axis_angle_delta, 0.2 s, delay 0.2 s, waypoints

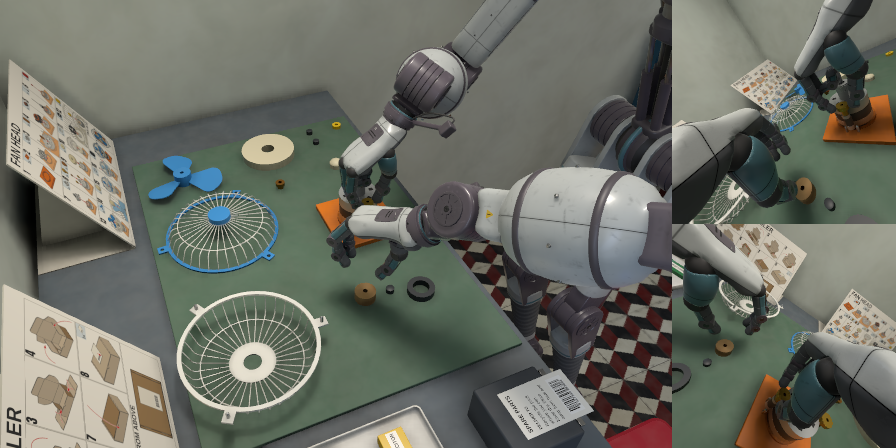R 558 -74 108, 0 0 -100, 100 -5 0, 10, tips 16 34 153, 26 75 154, 9 54 84. L 632 73 103, 14 -16 -98, -65 73 -21, 44, tips 21 -26 153, 34 -90 154, 9 -90 154. Base. Camera 943 701 844, -28 -68 -68, -92 40 -2

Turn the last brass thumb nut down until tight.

right position: 0.0 -0.1 0.0; rotation: 0.04 0.01 1.00 21.9; gripper: 1.1; thumb: 0.5 0.0 0.1; index: -0.2 0.1 0.1; middle: 0.0 0.0 0.9
left position: 0.0 -0.1 0.0; gripper: 4.4; thumb: 0.0 0.0 0.0; middle: 0.0 0.0 0.0
base: 0.0 0.0 0.0
